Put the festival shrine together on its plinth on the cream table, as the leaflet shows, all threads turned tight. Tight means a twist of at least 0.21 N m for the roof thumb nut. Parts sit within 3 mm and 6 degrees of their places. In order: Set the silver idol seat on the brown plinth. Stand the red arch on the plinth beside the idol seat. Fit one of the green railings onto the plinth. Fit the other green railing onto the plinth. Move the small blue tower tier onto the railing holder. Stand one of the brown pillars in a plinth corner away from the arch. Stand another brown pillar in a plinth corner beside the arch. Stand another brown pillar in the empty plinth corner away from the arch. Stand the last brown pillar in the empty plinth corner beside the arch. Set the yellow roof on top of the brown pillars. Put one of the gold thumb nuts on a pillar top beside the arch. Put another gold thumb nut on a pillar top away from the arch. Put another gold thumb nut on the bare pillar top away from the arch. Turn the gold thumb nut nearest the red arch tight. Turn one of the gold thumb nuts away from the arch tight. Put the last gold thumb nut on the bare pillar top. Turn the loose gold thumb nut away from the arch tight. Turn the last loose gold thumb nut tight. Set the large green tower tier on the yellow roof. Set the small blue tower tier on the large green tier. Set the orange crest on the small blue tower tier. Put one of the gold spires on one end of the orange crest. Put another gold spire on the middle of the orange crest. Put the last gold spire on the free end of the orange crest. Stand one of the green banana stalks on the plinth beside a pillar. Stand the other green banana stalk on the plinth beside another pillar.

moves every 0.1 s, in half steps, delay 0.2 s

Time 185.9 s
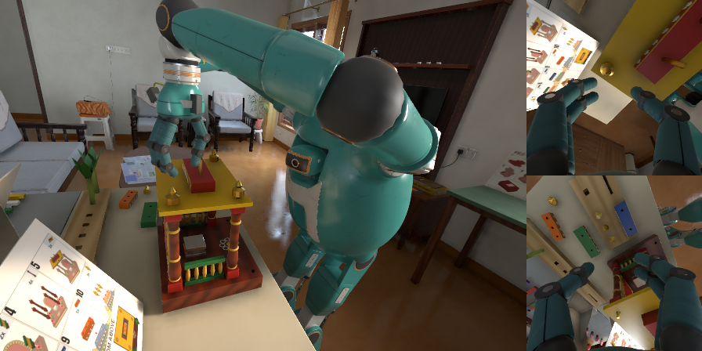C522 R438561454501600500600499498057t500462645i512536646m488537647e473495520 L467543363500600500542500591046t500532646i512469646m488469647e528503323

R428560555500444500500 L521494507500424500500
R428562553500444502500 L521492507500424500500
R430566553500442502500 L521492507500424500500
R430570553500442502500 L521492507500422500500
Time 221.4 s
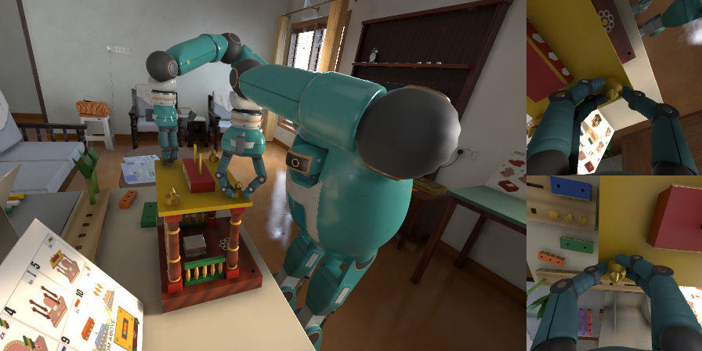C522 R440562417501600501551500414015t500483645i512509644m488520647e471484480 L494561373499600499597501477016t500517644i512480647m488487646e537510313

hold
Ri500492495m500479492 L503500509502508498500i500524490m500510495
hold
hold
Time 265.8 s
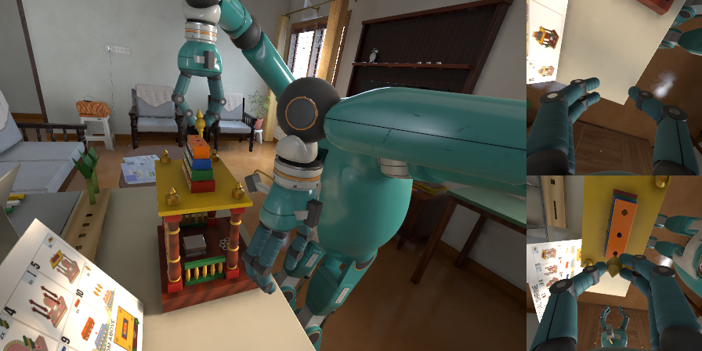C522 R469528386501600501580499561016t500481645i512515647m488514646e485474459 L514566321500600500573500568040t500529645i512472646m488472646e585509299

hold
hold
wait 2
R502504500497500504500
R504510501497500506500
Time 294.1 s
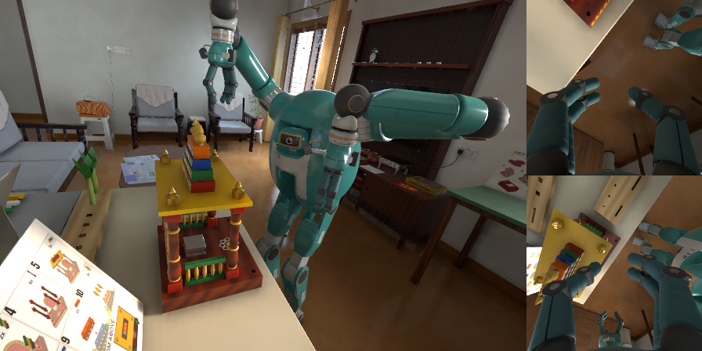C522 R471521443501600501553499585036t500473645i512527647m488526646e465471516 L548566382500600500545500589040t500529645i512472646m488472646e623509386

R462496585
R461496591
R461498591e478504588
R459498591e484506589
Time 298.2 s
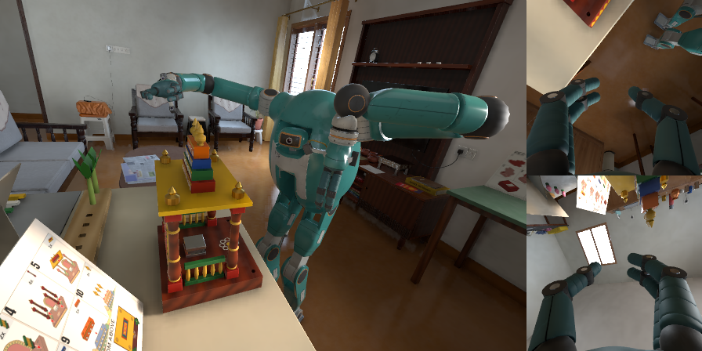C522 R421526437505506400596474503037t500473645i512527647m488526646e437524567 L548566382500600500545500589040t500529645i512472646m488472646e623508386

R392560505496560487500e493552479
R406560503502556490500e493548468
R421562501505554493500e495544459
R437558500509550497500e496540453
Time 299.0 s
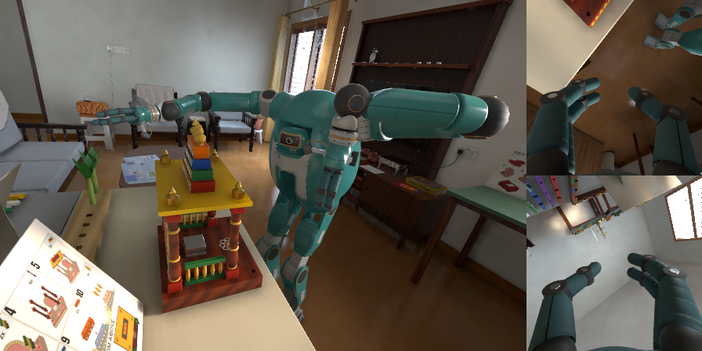C522 R381551440431511428564462433037t500473645i512527647m488526646e435542553 L548566382500600500545500589040t500529645i512472646m488472646e623508386

R493550507519536497500e506526448
R500548510521534497500e508524451
R506546511521530497500e508524453
R510544512521528495500e509522457
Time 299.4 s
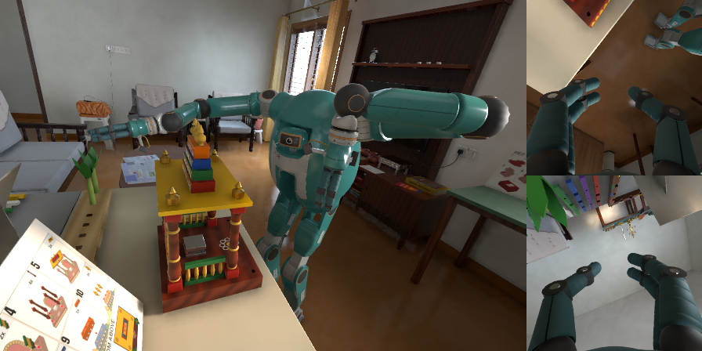C522 R377564442414522455539474412037t500473645i512527647m488526646e436548543 L548566382500600499545500589040t500529645i512472646m488472646e623508386

R514538512519526495500
R518532513517524497500
R520530513517520497500
R520524511515516496500
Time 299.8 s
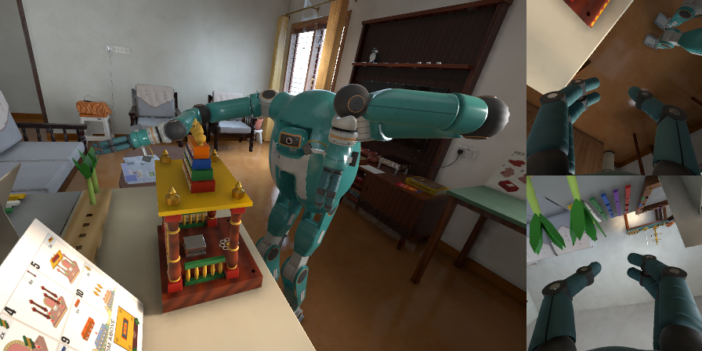C522 R380573446408529476521486403037t500473645i512527647m488526646e438552534 L548566382500600500545500589040t500529645i512472646m488472646e623508386

R519520509513516496500e510514473
R515518509513514496500e510514477
R513514506511510498500
R511508506506508499500
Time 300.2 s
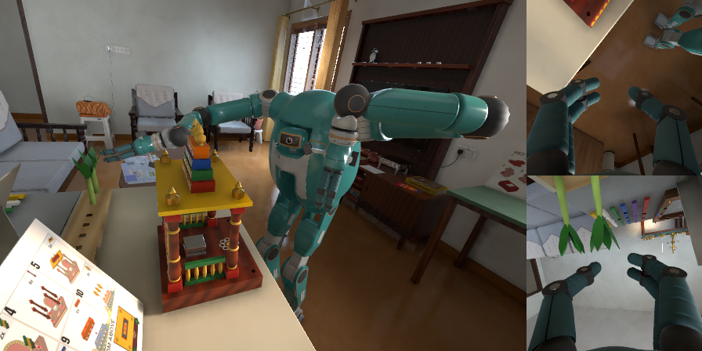C522 R384577448406533488511495401037t500473645i512527647m488526646e440555529 L548566382500600500545500589040t500529645i512472646m488472646e623508386

R507504505504506499500
R504502503
hold
hold
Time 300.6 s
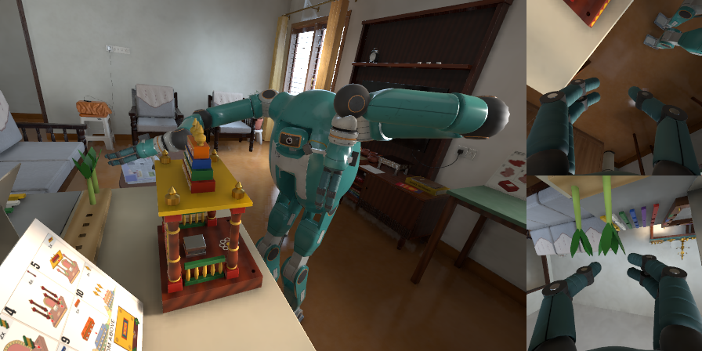C522 R386579449406535495505500400037t500473645i512527647m488526646e440555527 L548566382500600500545500589040t500529645i512472646m488472646e623508386

R494532499t500496500i500504500m500504500
R486566498
R480596499t500496500
R476602498
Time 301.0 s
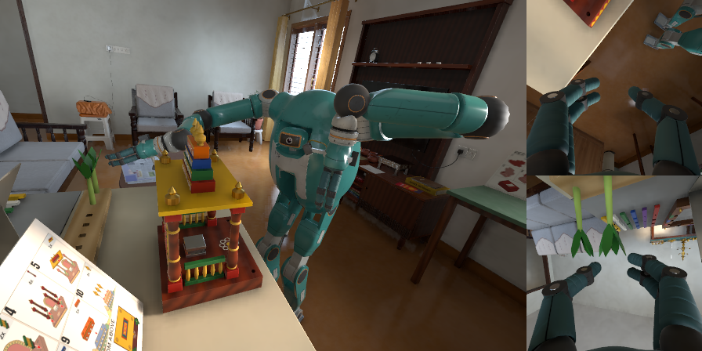C522 R385584449406535495505500400040t500471645i512528647m488528646e442559526 L548566382500600500545500589040t500529645i512472646m488472646e623508386

R470602497
R462590496500498500500
R458560497
R460526498
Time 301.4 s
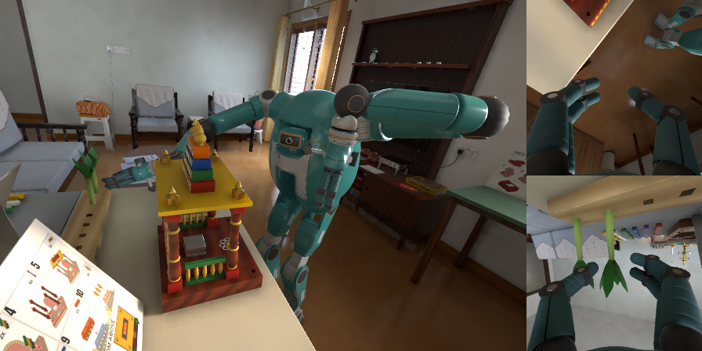C522 R378607449406535495505500400045t500468645i512530647m488530646e447567522 L548566382500600500545500589040t500529645i512472646m488472646e623508386

R474506498
hold
hold
hold
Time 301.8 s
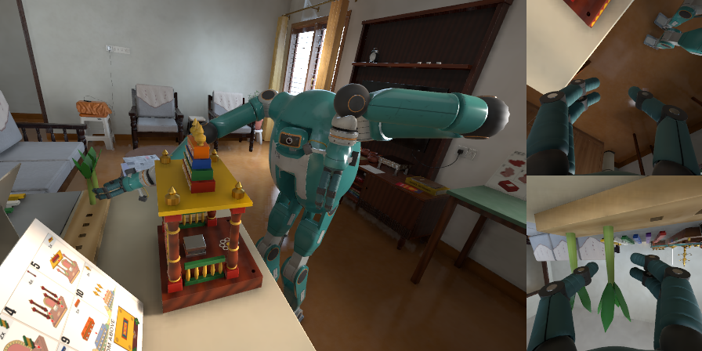C522 R372611448406535495506500400045t500468645i512530647m488530646e448568519 L548566382500600499545500589040t500529645i512472646m488472646e623508386

hold
R498500500
hold
hold
hold
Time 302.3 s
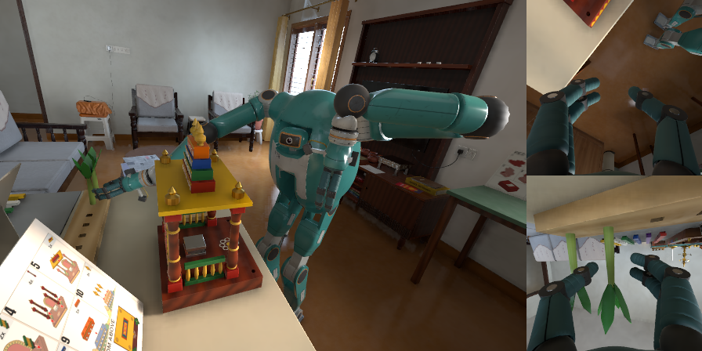C522 R372611448406535494506500400045t500468645i512530647m488530646e448568519 L548566382500600500545500589040t500529645i512472646m488472646e623508386

R487502506t500505500i500495500m500495500
R474504510500502500500
R466504509t500505500i500495500
R469504503t500505500i500495500m500495500
R470502499t500505500i500495500m500495500
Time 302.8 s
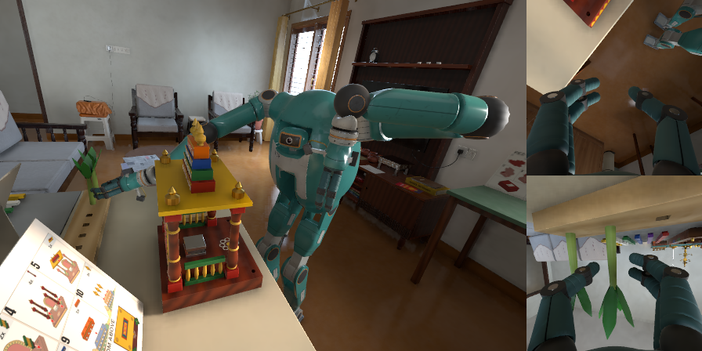C522 R367611450406535495505500400036t500473645i512526647m488526646e449567518 L548566382500600500545500589040t500529645i512472646m488472646e623508386

R474502498t500505500i500495500
R484502499t500505500i500495500m500495500
Rt500505500i500495500m500495500
Rt500505500i500495500
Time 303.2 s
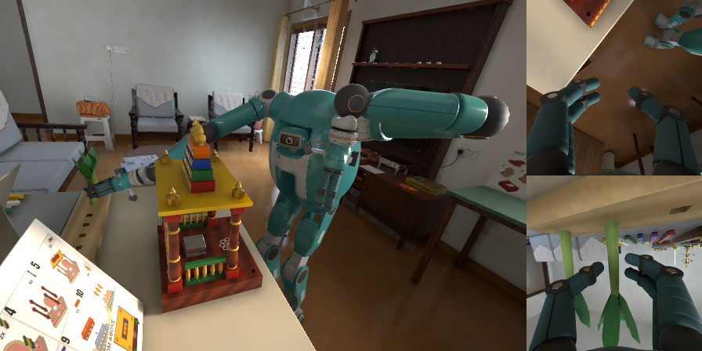C522 R362612450406535495505500400027t500478645i512521647m488522646e450566514 L548566382500600500545500589040t500529645i512472646m488472646e623508386

Rt500505500i500495500m500495500
Rt500505500i500495500m500495500
Rt500505500i500495500
Rt500505500i500495500m500495500
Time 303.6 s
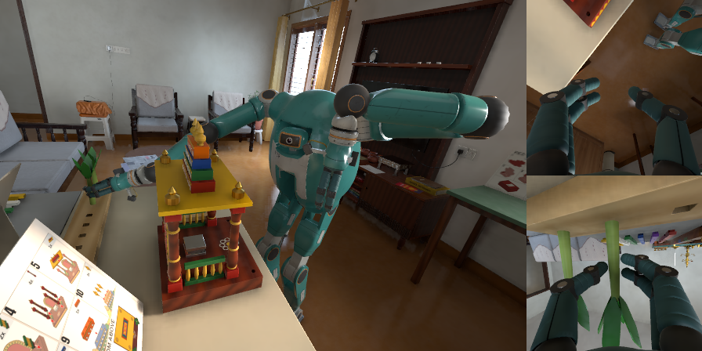C522 R362612450406535495505500400014t500484645i512515647m488515646e450566514 L548566382500600500545500589040t500529645i512472646m488472646e623508386

Rt500501500i500499500m500499500
Rt500504498i500496498m500497499
R500500500t500509496i500493497m500494497
R500496500t500512495i500491497m500492497
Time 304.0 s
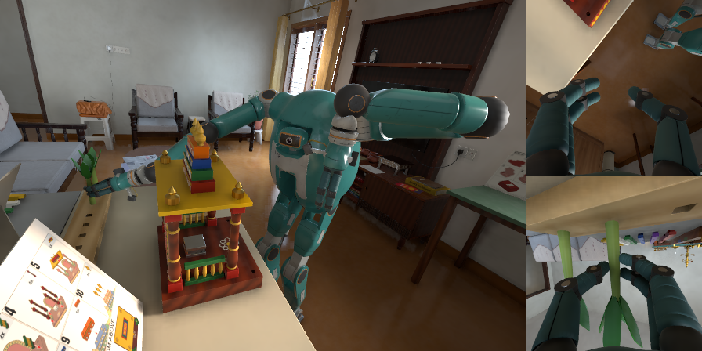C522 R362612450406535495505500400012t500485646i512514647m488514647e450566514 L548566382500600500545500589040t500529645i512472646m488472646e623508386

R500478500t500511495i500492497
R504458501i500491496
R518438501500494500500e466474547
R540432504500486500500i500491497m500492497e460472572
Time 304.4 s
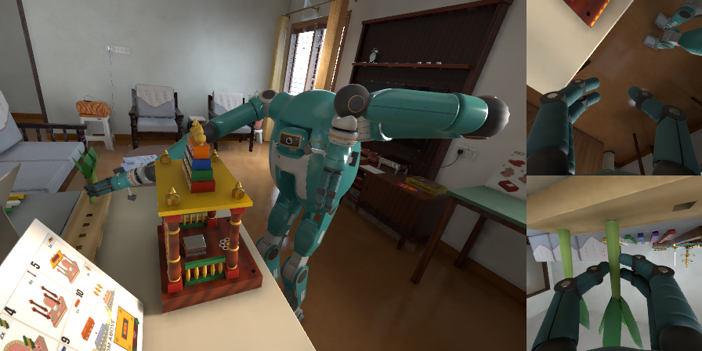C522 R362607450406535495505500400010t500487645i512514647m488513646e448565517 L548566382500600500545500589040t500529645i512472646m488472646e623508386

R569448511500478500500e465482588
R595472513500472500500e477494591
R609492516500466500500e485500591
R611500514500462502500e490498587
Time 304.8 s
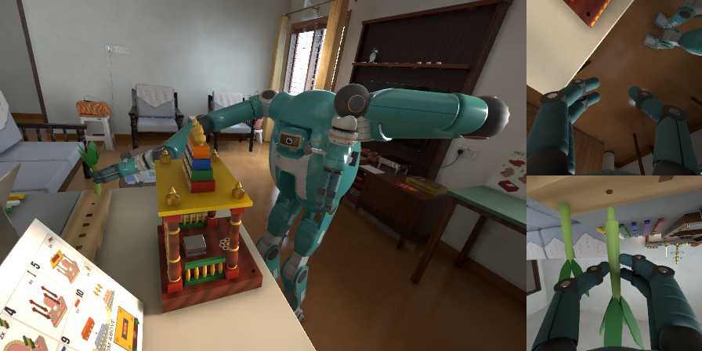C522 R376596451408535481520500402010t500487645i512514647m488513646e441561534 L548566382500600500545500589040t500529645i512472646m488472646e623508386

R607500513500456502500
R609504516500448500500
R609502516500442500500
R607502515500438500500
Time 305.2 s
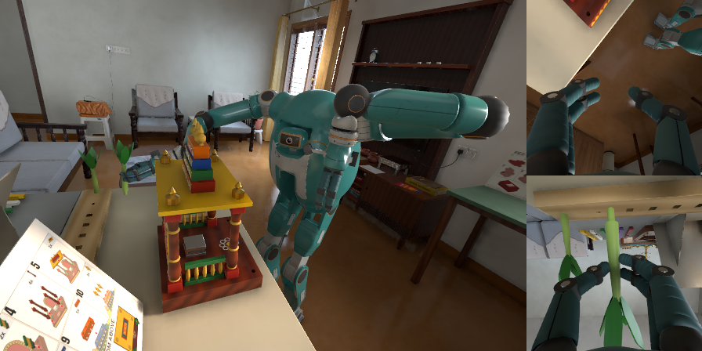C522 R400596454419535453550500414010t500487645i512513647m488513646e439559553 L548566382500600500545500589040t500529645i512472646m488472646e623508386

R607502513500436500500
R609504514500436500500e508460572
R609504514500438500500e508464560
R607502513500442500500e510472550
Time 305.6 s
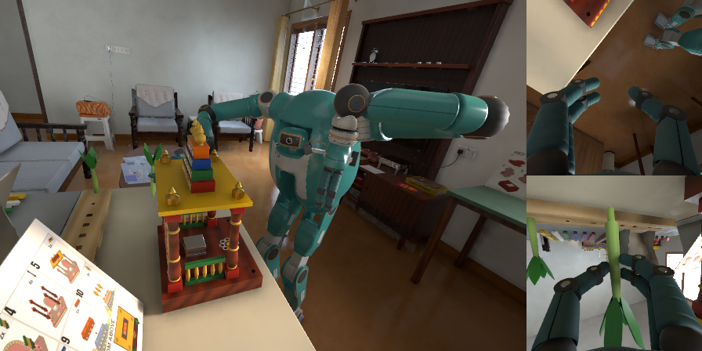C522 R421596456444535425580500440010t500487645i512513647m488513646e440552571 L548566382500600500545500589040t500529645i512472646m488472646e623508386

R609506514500446498500e510484538
R608500511498452500500e510490528
R610504510500458500500
R608500508500466500500
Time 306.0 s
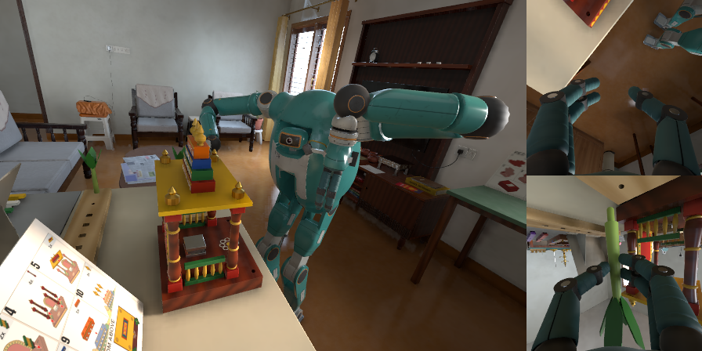C522 R448597458481534408598500480010t500487645i512513647m488513646e442548579 L548566382500600500545500589040t500529645i512472646m488472646e623508386

R609504502500472498500
R608502493500478500500
R609500479500486500500
R605500466
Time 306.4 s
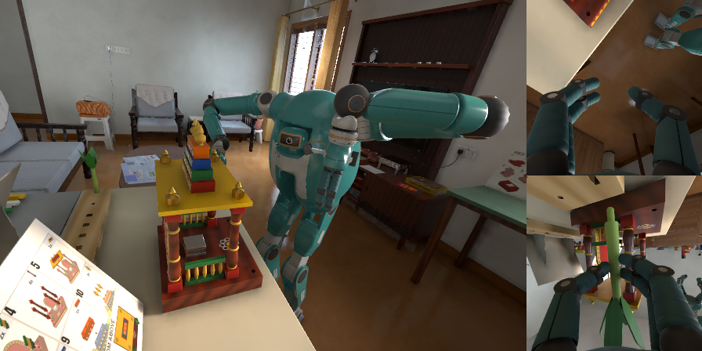C522 R472597459501534406600500501010t500487645i512513647m488513646e442551577 L548566382500600500545500589040t500529645i512472646m488472646e623508386

R599500451500498500500
R589500438500498500500e502564389
R579500424e510558376
R567502414e518548375
